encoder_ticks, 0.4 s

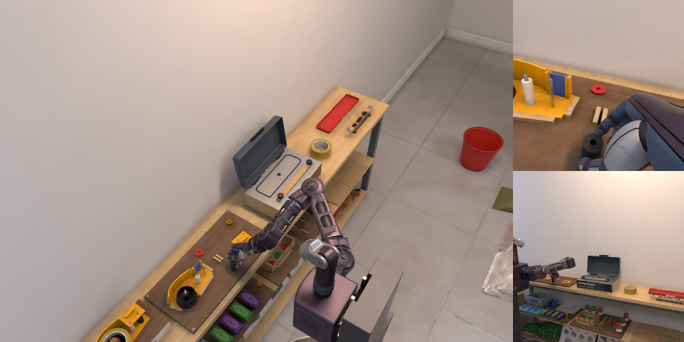R joints 107 47 -114 134 41 -57 127, 457 -39 836, 8 52 -85, 99 -16 0, 14, tips 13 20 104, 13 57 105, 6 36 62, -8 34 56, -18 33 50. Torso joints 490. Base. Camera -229 707 2390, 41 -56 -72, -82 -57 -3
3262,2584,746,3576,2512,1405,3491,14,13,20,104,13,57,105,6,36,62,-8,34,56,-18,33,50,490,0,0,2048

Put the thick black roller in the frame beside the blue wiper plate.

3262,2584,746,3576,2512,1405,3491,0,13,24,104,13,51,105,5,36,62,-8,34,56,-18,33,49,490,0,0,2048
